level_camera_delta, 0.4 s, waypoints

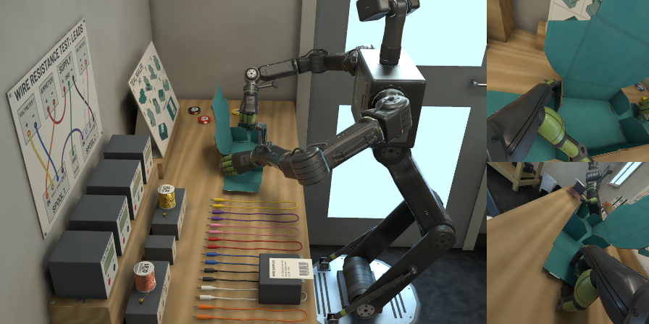R 40 1051 1973, -1 99 -11, -9 -11 -99, 29, tips 16 17 107, 16 77 107, 6 44 74, -10 40 66, -22 39 60. L 3 1008 1655, 10 56 82, 98 -22 2, 96, tips 27 37 107, 22 -129 109, 4 -127 111, -12 -121 112, -28 -118 91. Base. Camera 1051, 0 53 85, 100 0 0

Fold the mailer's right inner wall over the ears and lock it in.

R498501495500500500501t500500500i500500500m500499500r500500500l500501500 L501513500499500502500t488497503i500503502m500501501r499500500l499500500 B500500500
